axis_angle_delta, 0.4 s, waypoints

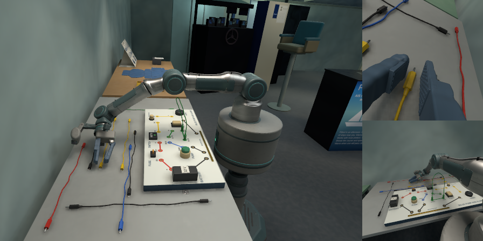R 638 494 34, -32 85 -42, 90 41 14, 22. Base. Camera 164 1193 629, 17 -88 -44, -97 -22 7

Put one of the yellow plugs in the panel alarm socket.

position: -0.1 -0.1 -1.5; gripper: 2.1
